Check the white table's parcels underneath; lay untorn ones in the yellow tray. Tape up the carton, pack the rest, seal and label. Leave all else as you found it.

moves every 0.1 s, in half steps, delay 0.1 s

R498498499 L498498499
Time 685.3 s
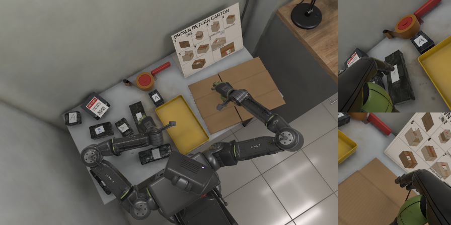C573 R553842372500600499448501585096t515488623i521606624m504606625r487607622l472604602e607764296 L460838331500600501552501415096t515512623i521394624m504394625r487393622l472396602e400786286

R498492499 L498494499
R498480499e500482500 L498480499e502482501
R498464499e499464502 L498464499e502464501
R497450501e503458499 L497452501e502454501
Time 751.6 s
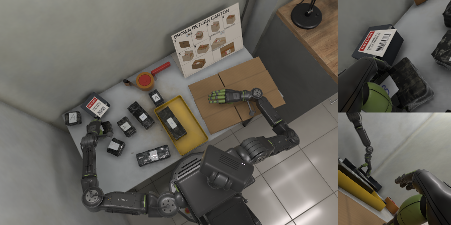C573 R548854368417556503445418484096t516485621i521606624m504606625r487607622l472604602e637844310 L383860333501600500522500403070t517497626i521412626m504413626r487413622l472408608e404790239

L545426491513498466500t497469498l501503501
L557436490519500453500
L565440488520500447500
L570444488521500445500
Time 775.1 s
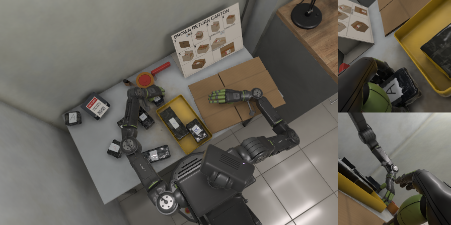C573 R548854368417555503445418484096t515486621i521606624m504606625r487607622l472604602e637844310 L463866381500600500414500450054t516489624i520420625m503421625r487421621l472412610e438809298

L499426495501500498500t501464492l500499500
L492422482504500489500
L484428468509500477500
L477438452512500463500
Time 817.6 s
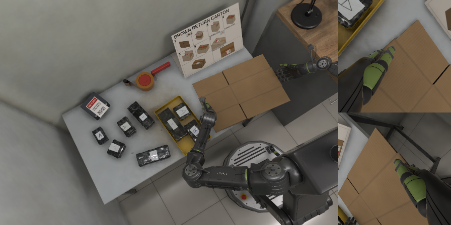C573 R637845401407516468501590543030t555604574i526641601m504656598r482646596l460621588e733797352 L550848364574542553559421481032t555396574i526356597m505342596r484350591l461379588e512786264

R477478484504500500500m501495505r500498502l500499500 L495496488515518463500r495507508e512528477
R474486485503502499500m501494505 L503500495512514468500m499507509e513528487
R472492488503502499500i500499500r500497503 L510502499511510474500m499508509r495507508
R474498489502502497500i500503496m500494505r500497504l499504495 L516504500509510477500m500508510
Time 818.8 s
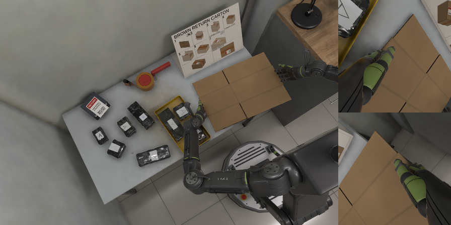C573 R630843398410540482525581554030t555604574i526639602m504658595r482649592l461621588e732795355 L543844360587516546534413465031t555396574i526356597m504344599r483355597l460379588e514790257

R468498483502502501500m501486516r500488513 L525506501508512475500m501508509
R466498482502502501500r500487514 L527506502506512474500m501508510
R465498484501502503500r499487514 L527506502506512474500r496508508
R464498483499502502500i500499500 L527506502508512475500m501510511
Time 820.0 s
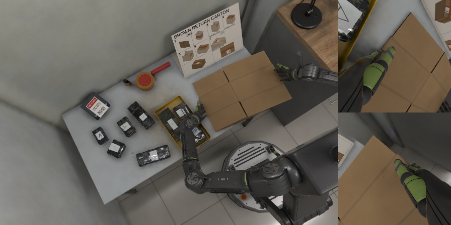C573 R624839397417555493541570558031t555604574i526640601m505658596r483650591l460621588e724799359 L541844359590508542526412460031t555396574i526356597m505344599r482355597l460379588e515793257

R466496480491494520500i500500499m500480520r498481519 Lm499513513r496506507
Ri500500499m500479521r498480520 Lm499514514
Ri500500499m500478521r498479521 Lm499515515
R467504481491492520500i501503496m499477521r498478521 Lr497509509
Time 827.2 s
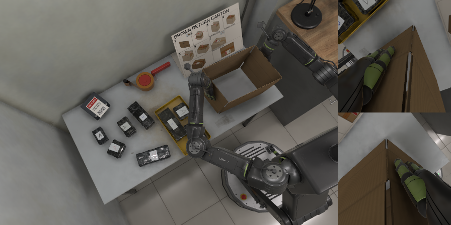C573 R587811398431543442540590519029t555604574i526643597m504653601r482645597l460623585e669789376 L546809384575542551527410534029t554395574i527356596m504347601r482354597l460377586e518781292

R506492431497470505500i502496505m499491509e518488508 L495496560504470500500l500499497
R503492448497478505500m501492509e510490506 L501498542505478499500r500500499l499499497
R500494472r500501499 L502496520504486498500r500499499l498498496
R500496488498496503500i501497503m503495506 Lt501500500l498499496
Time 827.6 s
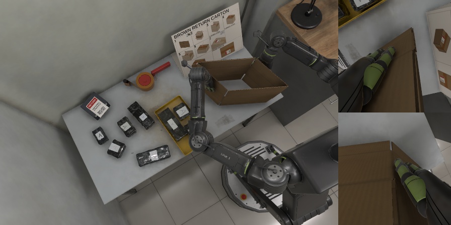C573 R589811386442542430535590525026t555604574i527642599m501650605r482644599l460623585e674787378 L543809395565541564521410537030t555396575i527356596m505347602r482354596l462376584e521780298

Rm504495505 Lr500502502l497498494
R502496497i501500500m504496504 Lm500500501r500501501l497498495
R503496499i501499501m504499500 L505496499t499499500m499500501l497498495
R500496516499506502500i500499500m503501499 L509496485501506498500t500500499m499501502r499502502l500501501
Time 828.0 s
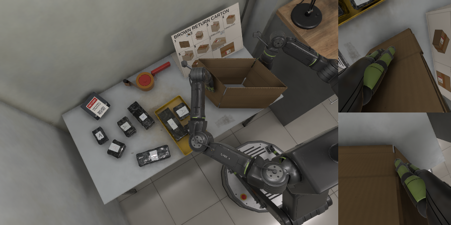C573 R589811385443541429535591524025t555604574i528641600m503647608r482645598l460623585e674787378 L543809395564541565520409537031t556396575i527356596m505346601r483353595l459374579e522780298

R496496535499516502500i500499500 L515496467501518498500r498503503l501504507
R491496555501528503500i500501499m502501499 L522496448500528500500t497499500m499501501r498503504
R488496572501536503500i500502498 L528496433498534499500t494498500m498502502r499503504l501502503
R492496572499534502500i500502498m501501499 L523496434499532497500t498499500r499503503l501501501
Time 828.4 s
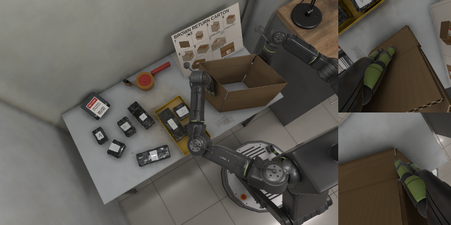C573 R587811395432540439537591519026t555604574i527641599m505650605r482645598l460623585e673785379 L547809387573541555526409533030t555396574i527356596m505346601r482354597l460377585e520781294

R501498561500528500500i499502498 L513496443501528498500t502501500e486498473
R518496543502518501500m499501499 L491496455500518500500r500499499e485490475
R535492528m499502498 L473492468m501500500r501498498e488492477
R540468507504500505500m498502498 L475466476507502500500m501499499
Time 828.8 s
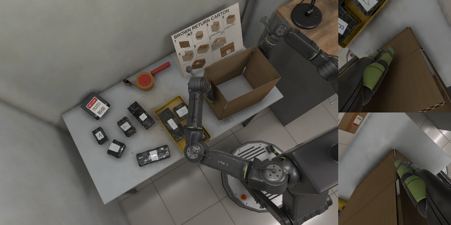C573 R588810408422540451540591512028t555604574i527643597m506651604r482645598l460623585e672783380 L547808375581541542531409528029t555396574i527356596m503347603r482356598l460377585e516781287

R537436489508498510500 L487436478513500501500
R531412474512500514500m499501499 L498410480519500504500
R528398465515500518500 L504396481521500503500
R526392464515498518500 L507392481522500502500
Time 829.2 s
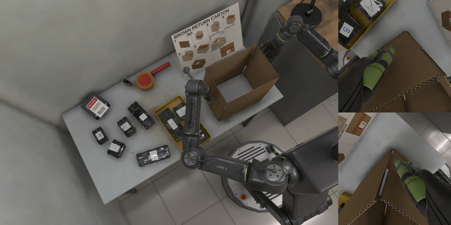C573 R595796406419537454532593519029t555604574i526644597m504653602r482645598l460623585e682782381 L544793371581537546533407518030t556396574i527356596m504346602r482355597l460377585e513778281

R525392466515498518500e534472509 L506392482523500504500
R522406471511498516500 L506408485520500502500
R518428478509498512500 L506428490515500502500
R510458487505498508500 L504456493509500501500
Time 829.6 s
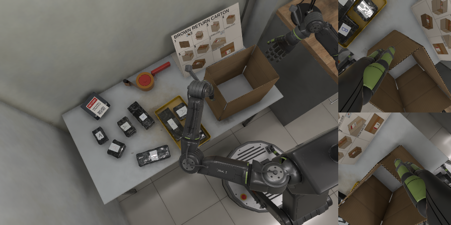C573 R599774399415532457521594529029t555604574i526643597m504654602r482645598l460623585e690777382 L545772367580532552535406504030t556396574i527356596m504346602r482355597l460377585e510772278

R504484493
hold
hold
hold
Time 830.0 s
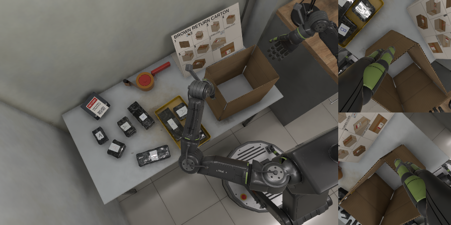C573 R600771398415531457519594530029t555604574i526643597m504654602r482645598l460623585e691776382 L545768367579531552535406502030t556396574i527356596m504346602r482355597l460377585e510770277

hold
hold
R502498497
R502498497
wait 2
R509498473499508502500 L509498493501508498500
R511500451498512508500 L516502489504516493500
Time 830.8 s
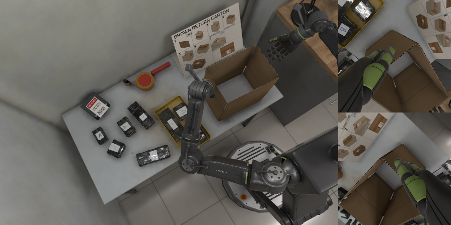C573 R600771398415530458519594529029t555604574i526643597m504654602r482645598l460623585e691776382 L546768367580530552535406501030t556396574i527356596m504346602r482355597l460377585e510770277

R495514450492508518500 L530516497510514483500
R474532461486500527500 L540532507514510473500
R472550477484494530500 L533552510516508470500e509550477
R481562489487494530500m500499500 L519562507515506471500
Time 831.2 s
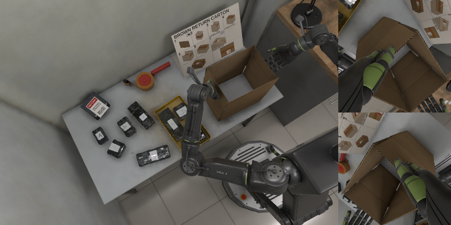C573 R597775388410514460506597522030t555604574i526643597m505655600r482645598l460623585e696785379 L552773367588514545521403491031t556396574i527356596m504345600r482355597l461377585e511776275

R490562494488496523500m499497503 L511560502510504476500
R495556497490496517500 L503550499506504482500m499501501
R497540498 L478512487504504489500m497499498
R497524498497498505500m498503497 L455474474506506497500
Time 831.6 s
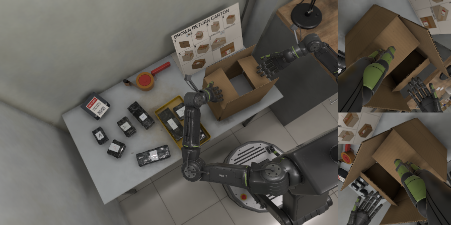C573 R596786387410499457491598516027t555604574i526643597m506650605r482645598l460623585e699797372 L553783367590499543507402483028t556396574i527356596m507351607r482355597l461377585e512784270

Rm498504496 L455464462520518509500m497496496
Rm498505495 L471470455536530521500m499497497
Rm498506494 L485478454547540530500
L494484455551544535500m501499499
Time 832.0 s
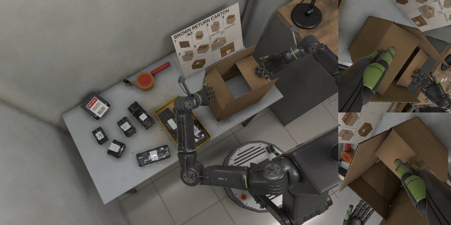C573 R595787387410497457490598515028t555604574i526643597m505650605r482645598l460623585e700799370 L545777358596502527513408463030t556396574i527356596m504347602r482355597l461377585e511782265

L498488457552546533500m501500500
Rm497503496 L498492457552546533500
Rm497504495 L495504465553546536500
L490518473553546536500
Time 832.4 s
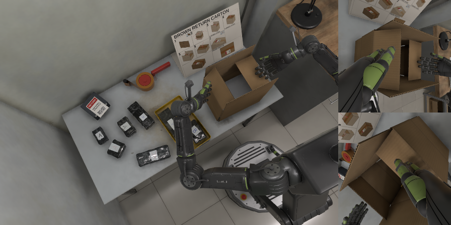C573 R595787387410497457489598515028t555604574i526643597m505651605r482645598l460623585e700799370 L544776348597524499515434426030t556396574i527356596m504347602r482355597l461377585e511783262

Rm497505493 L487526478551546535500
L486528480552546533500
Rm497506492 L486530480554546534500
L488530481553546536500
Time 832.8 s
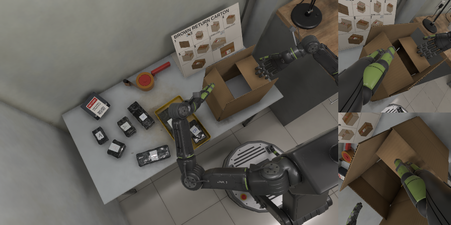C573 R595787387410497457489598515028t555604574i526643597m505651604r482645598l460623585e700799370 L540783343583552482498471404030t556396574i527356596m504347602r482355597l461377585e512785261

L490528494553546536500
L489528510553546536500
L489526531553544536500
L488522544553544536500
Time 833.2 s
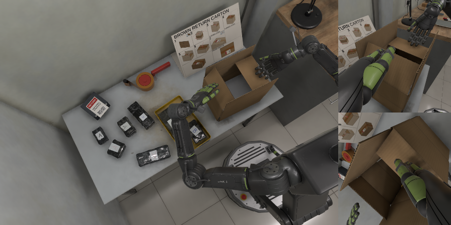C573 R595787387410497456489598515028t555604574i526643597m505652603r482645598l460623585e700799370 L536791343558580484468505406030t556396574i527356596m504347602r482355597l461377585e514789263

Rm497506493 L489524549551546535500
L490526548551546535500
Rm497506493 L495528548551544532500
Rm497507492 L502534552548540526500
